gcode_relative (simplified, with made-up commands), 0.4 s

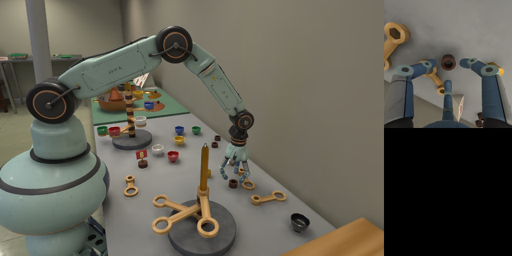R 558 -127 51, 1 1 -100, -24 97 1, 54, tips 0 -35 147, 30 17 147, -30 18 147. Base. Camera 67 -743 595, 39 83 -40, 91 -42 2

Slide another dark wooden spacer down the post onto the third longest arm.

G91 G1 X-1.5 Y0.2 Z-24.5 A0.0 B0.0 C0.0 S54.0
